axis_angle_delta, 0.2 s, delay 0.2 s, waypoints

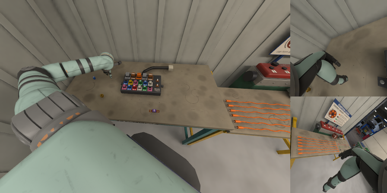R 356 -471 398, 0 0 -100, 91 -42 0, 81, tips 13 -10 103, 18 89 104, 3 90 105. L 341 575 96, 0 -1 -100, -15 -99 1, 21, tips 12 -16 105, 13 -63 105, 6 -36 62. Base. Camera 65 42 599, 45 33 -83, 57 -82 -2

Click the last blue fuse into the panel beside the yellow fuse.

right position: 0.0 -0.1 0.0; rotation: -0.13 -0.99 -0.04 0.3
left position: -0.9 3.2 -0.8; rotation: 0.07 0.01 1.00 8.5; gripper: 2.1; thumb: 0.0 0.0 0.0; index: 0.0 0.0 0.0; middle: 0.0 0.0 -0.1
base: 0.0 0.0 0.0
